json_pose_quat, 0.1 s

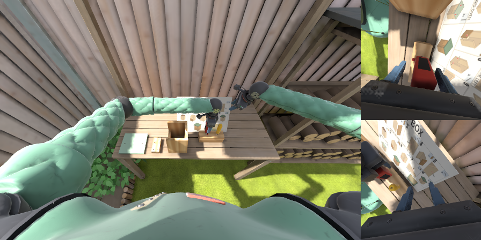R 702 -349 1064, 36 25 -90, 86 -46 22, 40. L 624 -200 937, 0 0 -100, 100 -3 0, 75. Base. Head 0 52. Camera 140 -7 1642, 61 0 -79, 0 -100 0
{"right": {"position": [0.702, -0.349, 1.064], "rotation": [0.008, -0.824, -0.521, -0.223], "gripper": 0.040}, "left": {"position": [0.624, -0.200, 0.937], "rotation": [0.001, -0.717, -0.697, 0.001], "gripper": 0.075}, "base": [0.000, 0.000, 0.000], "head": [0.000, 0.906]}

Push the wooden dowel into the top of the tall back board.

{"left": {"position": [0.625, -0.198, 0.977]}}
